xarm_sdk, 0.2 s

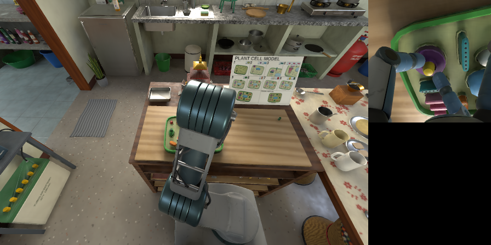R 417 16 70, 6 -9 -99, 84 54 0, 24, tips 0 -23 157, 112 0 148, 0 20 158, -117 0 145. Base. Camera 14 163 742, 60 0 -80, 0 -100 0
arm.set_servo_cartesian([417.2, 15.9, 70.3, 179.8, 6.1, 123.0])
arm.set_gripper_position(126)
arm.move_thumb(0.0, -22.5, 157.0)
arm.move_index(112.0, 0.0, 147.7)
arm.move_middle(0.0, 20.2, 157.6)
arm.move_ring(-116.7, 0.0, 144.6)
base.move(0.0, 0.0, 0.0)

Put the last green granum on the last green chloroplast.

arm.set_servo_cartesian([418.2, 13.0, 79.2, 179.8, 6.1, 123.0])
arm.set_gripper_position(212)
arm.move_thumb(0.0, -29.5, 158.0)
arm.move_index(122.0, 0.0, 140.7)
arm.move_middle(0.0, 28.9, 157.7)
arm.move_ring(-122.7, 0.0, 139.6)
